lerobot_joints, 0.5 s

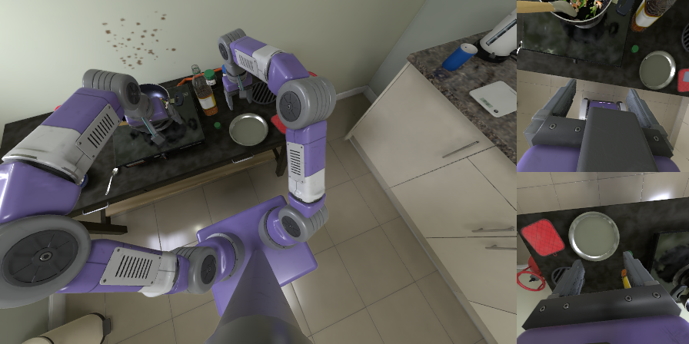R joints -12 33 -4 75 -19 73 10, 534 -164 259, 5 0 -100, -5 100 0, 72. L joints -21 11 -1 99 -28 58 26, 476 122 339, 37 -3 -93, -5 -100 2, 94. Torso joints 153. Camera 22 -23 807, 34 -15 -93, -40 -92 0
{"right_j1.pos": -11.6, "right_j2.pos": 33.1, "right_j3.pos": -3.9, "right_j4.pos": 74.6, "right_j5.pos": -18.7, "right_j6.pos": 73.2, "right_j7.pos": 10.4, "right_grip.pos": 77, "left_j1.pos": -21.0, "left_j2.pos": 10.9, "left_j3.pos": -0.8, "left_j4.pos": 98.7, "left_j5.pos": -27.8, "left_j6.pos": 58.0, "left_j7.pos": 26.2, "left_grip.pos": 100, "t1.pos": 152.9}

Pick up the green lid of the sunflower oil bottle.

{"right_j1.pos": -12.5, "right_j2.pos": 48.0, "right_j3.pos": -3.4, "right_j4.pos": 67.1, "right_j5.pos": -19.8, "right_j6.pos": 63.5, "right_j7.pos": 12.1, "right_grip.pos": 67, "left_j1.pos": -22.0, "left_j2.pos": 11.7, "left_j3.pos": -6.4, "left_j4.pos": 110.3, "left_j5.pos": -48.5, "left_j6.pos": 27.1, "left_j7.pos": 41.4, "left_grip.pos": 100, "t1.pos": 152.9}
